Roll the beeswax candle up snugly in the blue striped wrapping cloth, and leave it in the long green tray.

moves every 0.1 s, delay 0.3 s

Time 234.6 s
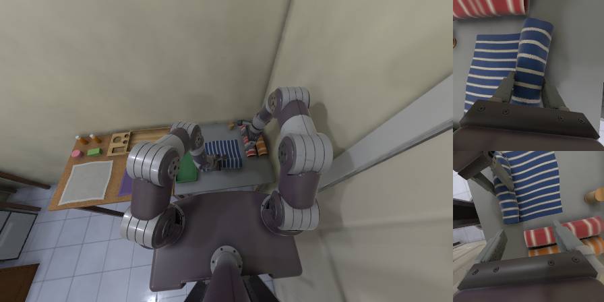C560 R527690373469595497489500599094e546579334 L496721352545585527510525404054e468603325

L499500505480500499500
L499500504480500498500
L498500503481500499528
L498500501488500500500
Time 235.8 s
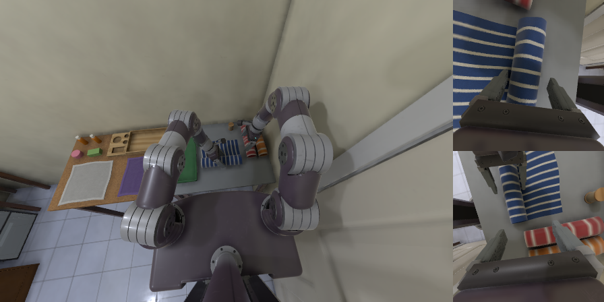C561 R527690373469595496489500599094e546579334 L496721356548588498511492401082e465604336

L499499502521499502496
L499500502521500502500
L499500501519500502500e504508485
L498500500512500501500
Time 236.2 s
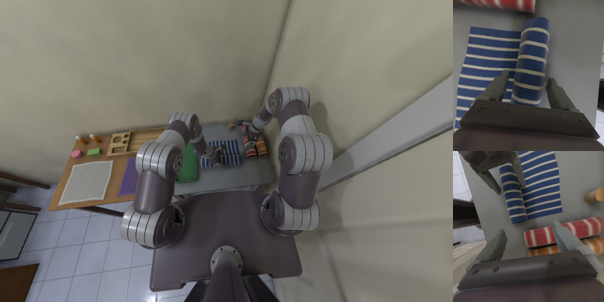C560 R527690373469595496489500599094e546579334 L495721357545587521511518402074e466603330

L499500500505500501500
hold
L500499499500500500466
hold
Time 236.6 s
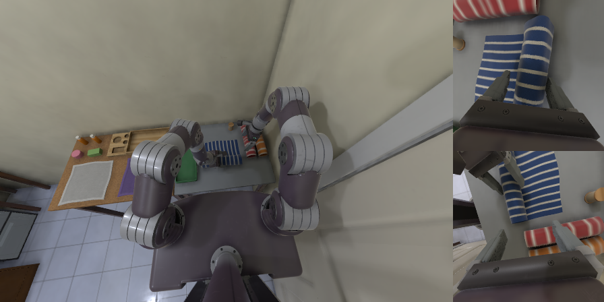C560 R527690373469595496489500599094e546579334 L495722358543582536510536407074e468605325

hold
hold
L500499500499500500500
L500499501492500499500
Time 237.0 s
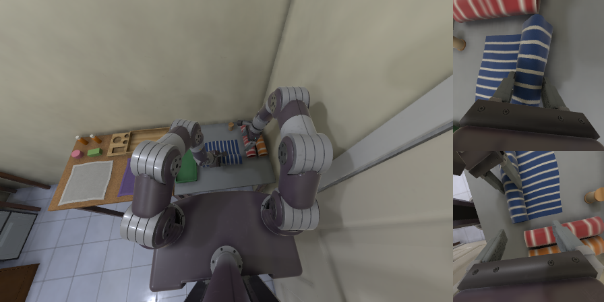C560 R527690373469595497489500599094e546579334 L495722358544582536510535407054e468605325

L500498503484500498500
L499498505480500498500
L499498505480500498500
L499499505481500498500
L499499505481500499500
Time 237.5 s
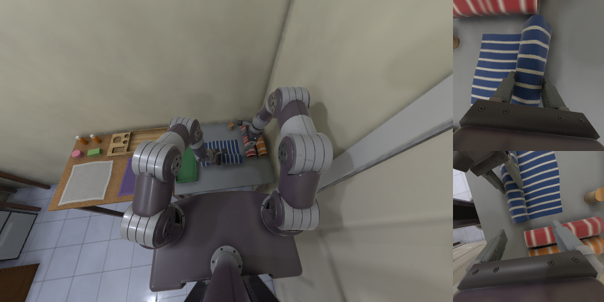C560 R527690373469595497489500599094e546579334 L495721359545586523511520403054e466603331

L499499504481500499500
L499499504482500499528
L498499502488500500500
hold
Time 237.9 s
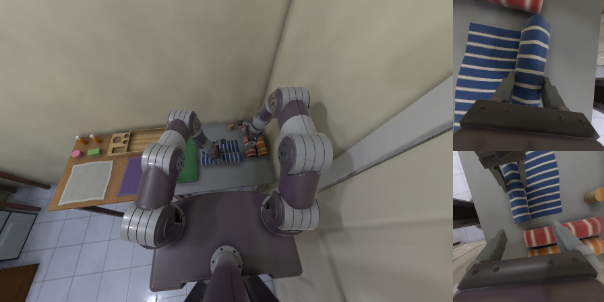C560 R527690373469595497489500599094e546579334 L495721361548588497511491401054e464606337

hold
L500499499
hold
hold
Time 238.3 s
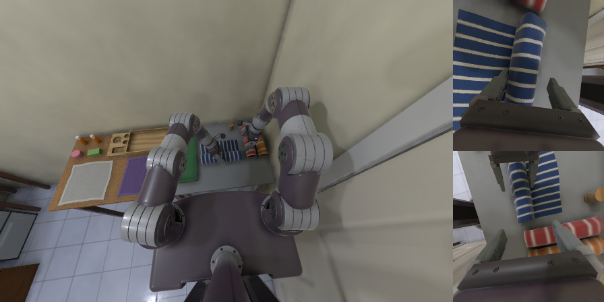C560 R527690373469595497489500599094e546579334 L495721362549586484510477403082e463610338

hold
hold
L499499499
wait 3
L500499501508500500500
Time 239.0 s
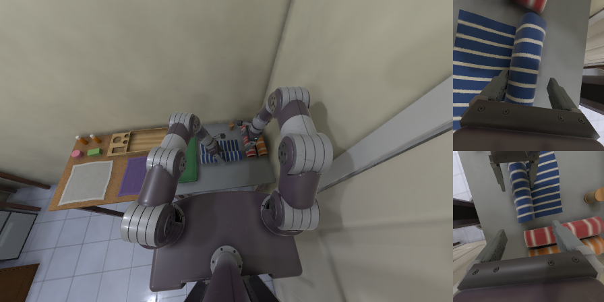C560 R527690373469595497489500599094e546579334 L494721363549586485510477403082e463610338

L500499503517500500500
L500499503520500501500
L499500502520499502496
L499500502521499502500
L499500502521500502496
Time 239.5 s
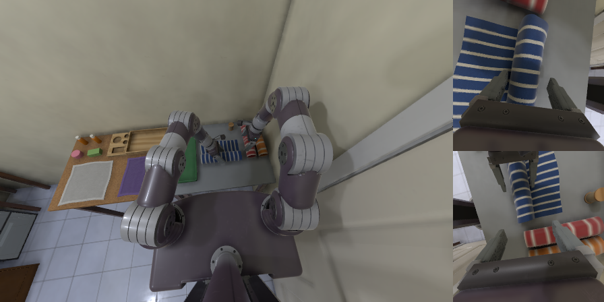C561 R527690373469595496489500599094e546579334 L495721364549587498510492401082e464605337

L499499502520500502500
L499499502519500502500
L498500501513500502500
hold
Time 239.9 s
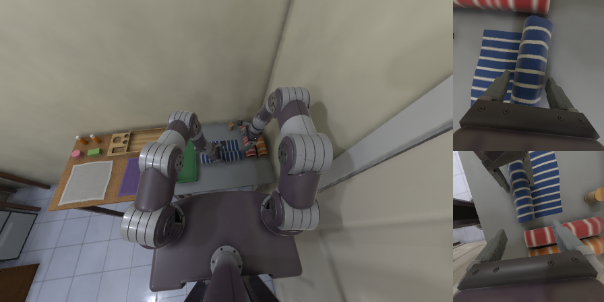C560 R527690373469595496489500599094e546579334 L494721365545585527511525404074e466604332

hold
L500499499500500500466
hold
hold
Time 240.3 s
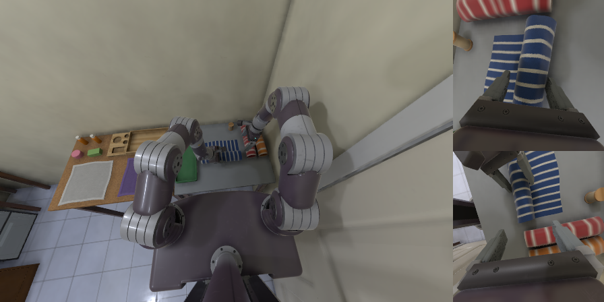C560 R527690373469595497489500599094e546579334 L494722365544582536510536407074e466606329

hold
L500499500498500500500
L500499501491500499500
L500498503484500498500
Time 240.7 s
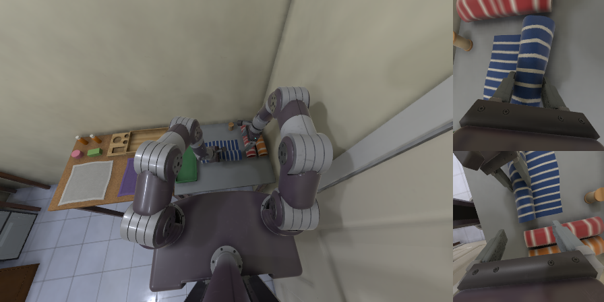C560 R527690373469595497489500599094e546579334 L494722365543582536510536407054e466606329

L500498505481500498500
L499498505480500498500
L499499505480500498500
L499499505481500498500
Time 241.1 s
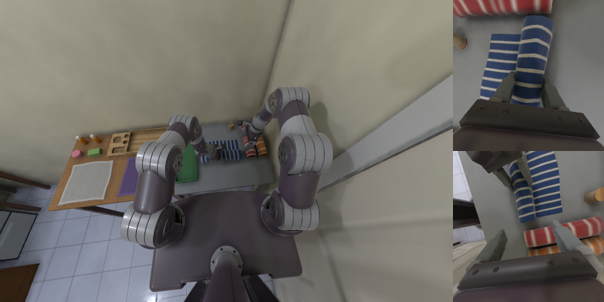C560 R527690373469595497489500599094e546579334 L494721367545586523510521403054e465604334

L499499504480500498500
L498499504481500499528
L498499502489500500500
hold
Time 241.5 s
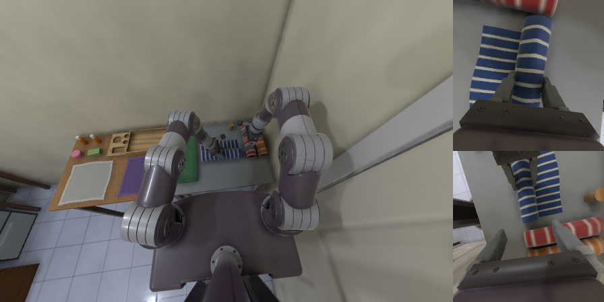C560 R527690373469595497489500599094e546579334 L494721369548588497510491401054e462610338

L500499498
L500499499
L500499501508500500500
L500500503516500501500
